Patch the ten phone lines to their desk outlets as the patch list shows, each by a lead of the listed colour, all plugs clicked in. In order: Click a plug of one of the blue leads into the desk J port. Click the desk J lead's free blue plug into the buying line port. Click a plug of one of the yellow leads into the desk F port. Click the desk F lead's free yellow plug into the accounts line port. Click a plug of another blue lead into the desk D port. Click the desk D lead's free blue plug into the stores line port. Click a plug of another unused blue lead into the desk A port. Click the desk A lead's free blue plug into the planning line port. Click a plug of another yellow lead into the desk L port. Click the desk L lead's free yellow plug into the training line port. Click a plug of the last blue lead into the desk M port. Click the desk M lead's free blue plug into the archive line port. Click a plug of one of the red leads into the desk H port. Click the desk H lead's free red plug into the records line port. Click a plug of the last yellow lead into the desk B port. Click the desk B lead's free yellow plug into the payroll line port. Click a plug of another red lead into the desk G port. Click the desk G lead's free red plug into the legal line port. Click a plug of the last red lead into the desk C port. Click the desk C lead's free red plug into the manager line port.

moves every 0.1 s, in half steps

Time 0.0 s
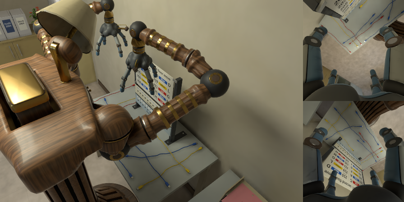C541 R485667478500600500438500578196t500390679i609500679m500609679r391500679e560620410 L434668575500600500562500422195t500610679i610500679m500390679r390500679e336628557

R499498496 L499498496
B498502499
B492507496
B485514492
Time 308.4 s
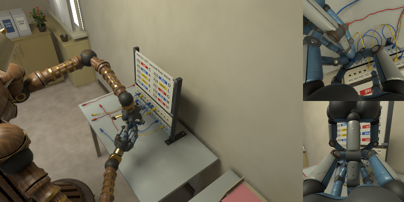C541 R472758481540469586573567490013t500485679i516500680m500517679r484500680e440750320 L475757487513595528410500543009t500514661i616500677m500485661r384501677e399670545

Rt500505498i495500497m500493497r508500496
Rt500507498i493500495m500490496r512500495
Ri494500495
hold
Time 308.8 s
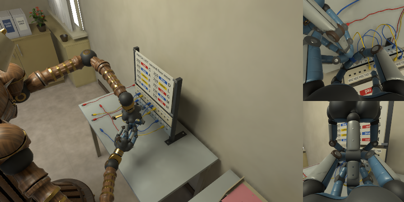C541 R472758480540469586573567490005t500489678i512500677m501513678r488500678e440750320 L475757488513595528410500543009t500514661i616500677m500485661r384501677e399670545

Rt500504498i494500497m499492496r508500496
Rt500505497i493500496m499491495r510500495
Rt500505497i492500496m499490495r510500494 L494500500499500501500
Rt500505497i491500495m499489494r512500493 L496500501489500506500
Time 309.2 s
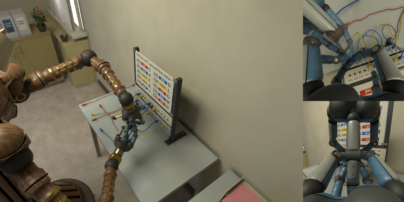C541 R471758480540469586573567490003t500490677i512500677m501512678r488500678e440750320 L475757488512595528410499543009t500514661i616500677m500485661r384501677e398670545

Rt500506497i490500494m499488493r513500493 L497498500476500510500
Rt500507496i489500493m499487492r514501492 L497498503463500514500
Ri488500493m499486492r515501491 L497500503458500517500t500494496m501509494
Rt500508495i486500492m499485491r516501490 L497500503462500516500t500498499m500503498e484544524
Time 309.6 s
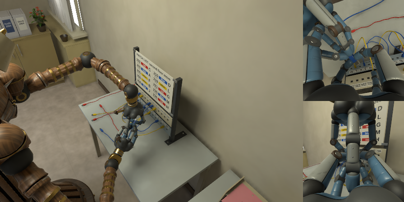C541 R471758481540470586573567490003t500490677i512500677m501512678r488499678e440750320 L474757487501600504410500543009t500514661i616500677m499485661r384501677e394679552

Rt500509494i485500491m499484490r517501489 L497500500472500511500t500501500m500499500
Rm499483490r518501489 L497498500484500507500t500501500
Rt500507496i488500493m499487492r515501491 L497494500493500504500t500502500m500499500
L497482500t500502500m500498500
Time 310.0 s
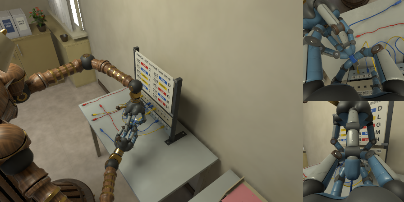C541 R472758481540469586573567490002t500490677i511500677m501512678r488499678e440751320 L474757487495599489410500543013t500516662i616500677m499483662r384501677e393683555

L497466503t500503499m501497499
L497436508500496500500i502500499r498500499
L487418516500490500500t500502501i515500492m501499501r485500492e487456507
L446446531503470500500i517500491r483500491e458460537
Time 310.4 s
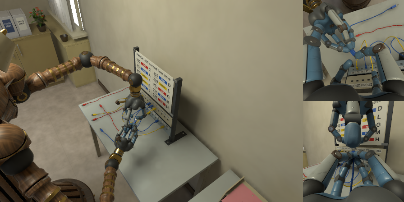C541 R472758481540469586573567490002t500490677i511500677m501512678r488499678e440751320 L474745488495599489408500540019t500519662i620500675m500481661r380500675e391677556

R499498501 L404490548506446500500i517500490m500499501r483500490e426478565
R506502506497506503500 L383518558506434503500i516500489r485500489e404486576
R521506510494512506500 L377528558506430503500i512500490r488500491e398486571
R544510516489522508500e493528524 L377532555506430503500i508500493r492500493e400490564
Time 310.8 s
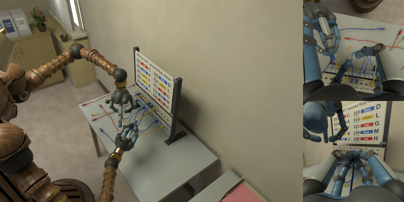C541 R474759482544472585571569485002t500490677i511500677m501512678r488499678e439753321 L451746500499600493400499494020t500520663i641500662m500480662r358500661e371671572

R566516521484534513500e501526544 L378532557506430503500e397490555
R585528528482542516500t500509495i486500491m499484491r517501490e516522566 L380532555504432504500i502500498r499500499e395488548
R591540531477544517500t500510494i484500490m499482489r519501488e525518585 L381532554504434504500r495500496e397488538
R578556527480538514500t500512493i482500488m499480487r521501486e518520581 L391528549506438503500i501500499r495500496e405490530
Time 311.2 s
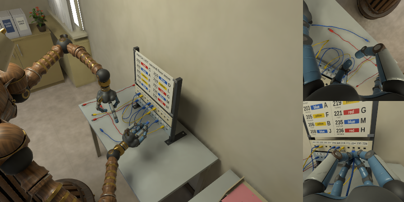C541 R493765487569488572556572458002t500490677i511500677m501512678r489499678e442757333 L425754513501600497417499444021t500520663i645500658m500480662r357500660e347668583

R559568520486528511500e507522569 L407522542506446503500e418492523
R549574513492520508500e497526557 L434516527503462503500e443494514
R542578508494514506500e492526548 L460510514501478501500
R535568507496510504500e493522541 L483504506501490501500
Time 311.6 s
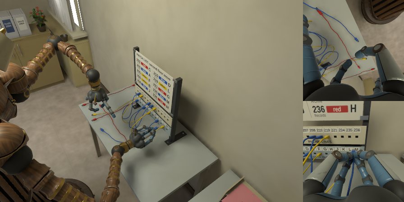C541 R506782490580498561544571445002t500491677i511500677m501512678r489499678e442763345 L410758520501600500438501421021t500520663i646500657m500480662r355500659e332666587

R530552510496508504500e497514537 L494500500500498503500
R528538514e501508535
R524528516e503504531
R521518513e504502527
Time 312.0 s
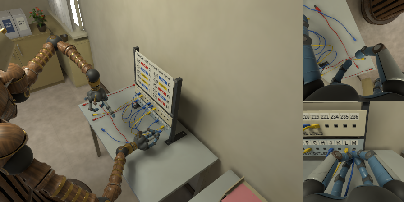C541 R513792493582500558541571442002t500491677i511500677m501512678r489499678e441765352 L410758521500600500439500421021t500520663i646500657m500480662r356500659e332666587

R516512510t500509494i484500490m499483489r518501489e503500523
R508506506t500507496i488500493m499486492r515501492e503500514
Re503500508
Rr515501491
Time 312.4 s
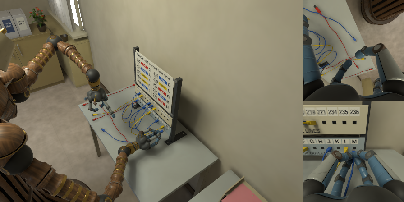C541 R515794495582500558541571442002t500490677i512500677m501512678r489499678e442765355 L410758521500600500439500421021t500520663i646500657m500480662r356500659e332666587

hold
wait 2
R499498496 L499498496
R500498494 L500498494
hold
